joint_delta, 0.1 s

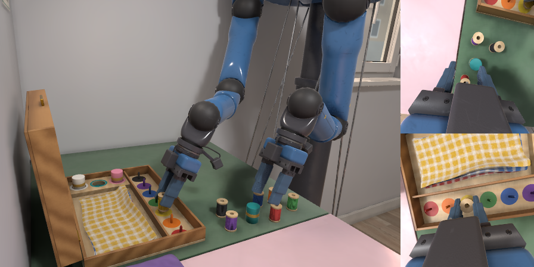R joints -46 33 61 -20 -75 47, 564 177 43, 45 0 -89, 0 -100 0, 26. L joints 26 -18 134 9 -96 -23, 365 314 84, 37 0 -93, 0 -100 0, 50. Torso joints 656. Base. Camera 814 795 410, -46 -84 -29, -88 47 5

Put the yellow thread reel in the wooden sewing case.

R500500492499508503494
